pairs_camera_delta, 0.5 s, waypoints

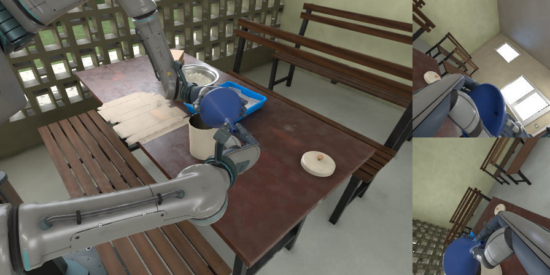R 64 -20 569, -16 -61 78, 92 20 34, 10, tips 14 30 122, 21 55 121, 4 55 123, -12 51 120, -28 53 107. L 42 -80 655, 21 54 -82, -98 11 -17, 93, tips 15 16 119, 21 -107 118, 4 -104 123, -13 -105 120, -28 -98 100. Camera 624, 1 -78 -62

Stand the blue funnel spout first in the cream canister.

R: position x=+9 y=+35 z=-44 rotation rx=+0.0 ry=+0.1 rz=+0.1 grip=+54 thumb thumb_x=+1 thumb_y=-27 thumb_z=+0 index index_x=+0 index_y=+31 index_z=+2 middle middle_x=+0 middle_y=+31 middle_z=+0 ring ring_x=+0 ring_y=+36 ring_z=+0 little little_x=-1 little_y=+35 little_z=-2 | L: position x=-4 y=-11 z=+11 rotation rx=+10.0 ry=+0.9 rz=+1.4 grip=-1 thumb thumb_x=-1 thumb_y=-5 thumb_z=+1 index index_x=+0 index_y=+7 index_z=+2 middle middle_x=+0 middle_y=+3 middle_z=+1 ring ring_x=+0 ring_y=+0 ring_z=+0 little little_x=+0 little_y=-1 little_z=+0
